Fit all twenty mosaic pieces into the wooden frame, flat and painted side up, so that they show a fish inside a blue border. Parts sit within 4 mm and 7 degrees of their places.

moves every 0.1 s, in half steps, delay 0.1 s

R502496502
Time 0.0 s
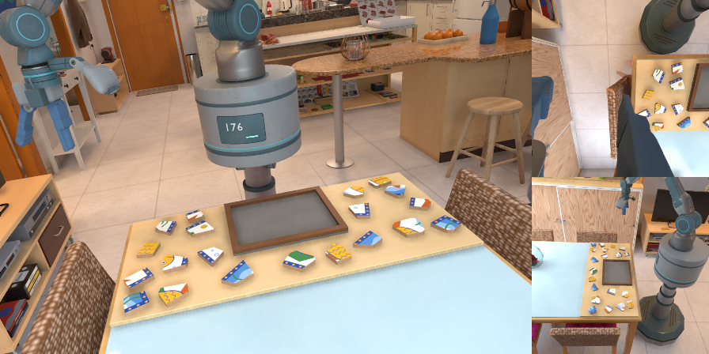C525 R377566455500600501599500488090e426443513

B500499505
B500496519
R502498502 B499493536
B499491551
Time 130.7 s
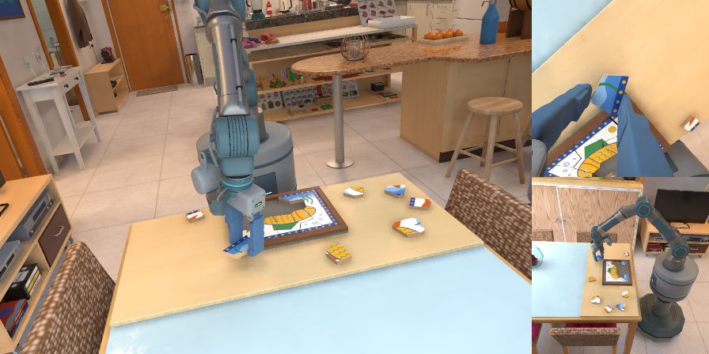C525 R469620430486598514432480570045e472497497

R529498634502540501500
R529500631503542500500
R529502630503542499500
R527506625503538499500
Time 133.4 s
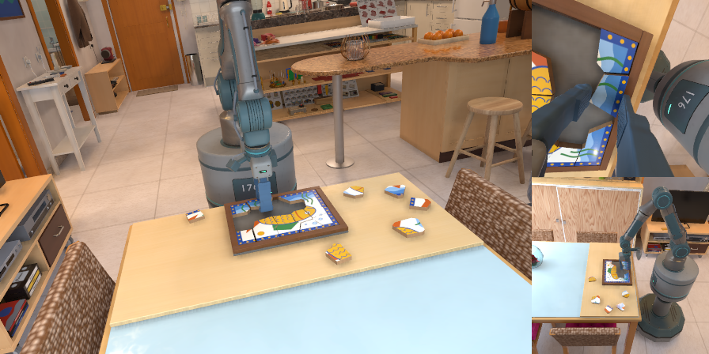C525 R481626484496598520482480596045e475480519

hold
hold
hold
hold
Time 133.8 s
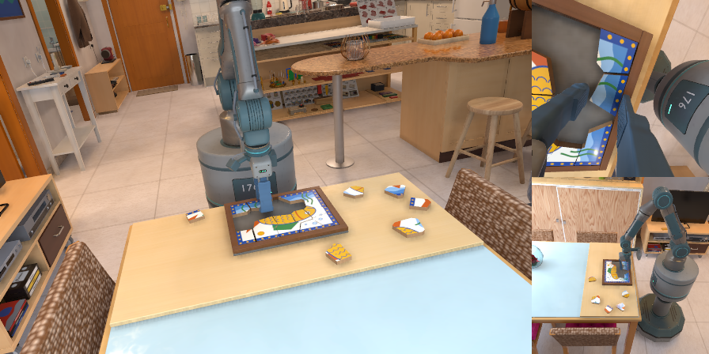C525 R481626484496598519482481597049e475480519

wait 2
R500494502
R500488502
R500482502
R502476502500502500514
R512474500500512500500
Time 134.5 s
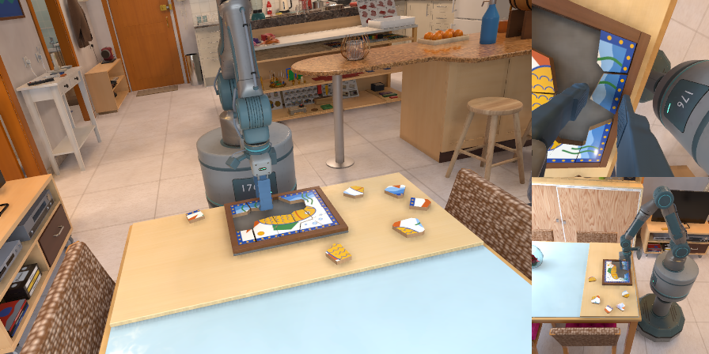C525 R481624484496598519482481597049e475479521

R525478498500526500500
R543486496500546500500
R561492493500564500500
R574496492500578500500
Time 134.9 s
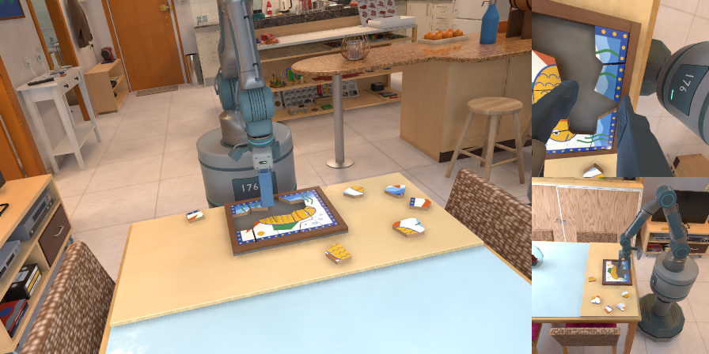C525 R486620483500598519502481598063e476477524

R582498493500586498500
R584498492499588498500
R584498492499590498500
R584498492499590498500
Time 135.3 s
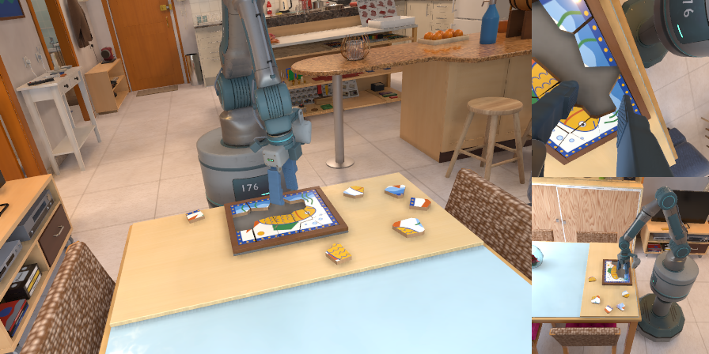C525 R503620481510598516560482578063e481478524

R583498493500590497500
R584498493498590496500
R582498492499588497500
R580498492499586498500
